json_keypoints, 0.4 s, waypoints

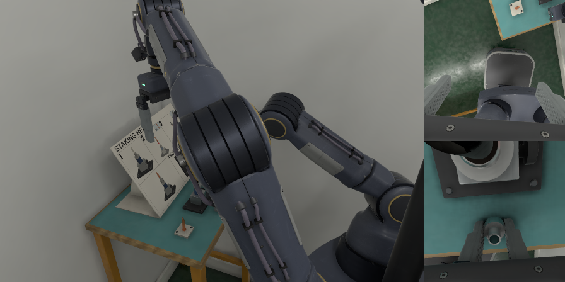R 550 -67 14, 0 -1 -100, 41 -91 0, 25. L 410 177 464, 0 0 -100, 0 -100 0, 110. Base. Camera -82 493 736, 67 -57 -47, -67 -74 -5
{"right": {"points": [550.8, -66.5, 134.3, 541.3, -46.5, 14.2, 559.7, -87.7, 14.4]}, "left": {"points": [410.1, 176.9, 584.3, 409.8, 111.8, 464.3, 409.9, 241.8, 464.2]}, "base": [0.0, 0.0, 0.000]}

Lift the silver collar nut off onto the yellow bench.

{"right": {"points": [550.9, -67.1, 132.6, 538.7, -41.3, 12.5, 562.4, -94.3, 12.7]}, "left": {"points": [410.2, 176.8, 584.2, 410.1, 111.7, 464.2, 410.1, 241.7, 464.1]}, "base": [-0.2, -0.1, 0.000]}
